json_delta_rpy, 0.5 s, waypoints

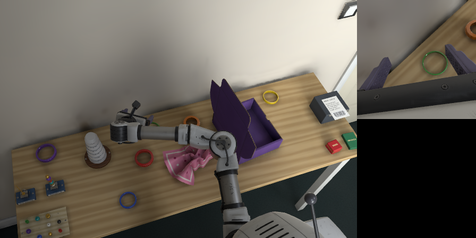R 890 175 151, 66 -40 -64, -53 -85 -1, 101. Base. Camera 77 261 1359, 52 -17 -84, -28 -96 2

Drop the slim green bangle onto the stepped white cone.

{"arm": {"position": {"x": 1.3, "y": -43.6, "z": -96.7}, "rotation": {"roll": -1.1, "pitch": -2.1, "yaw": -9.4}}}
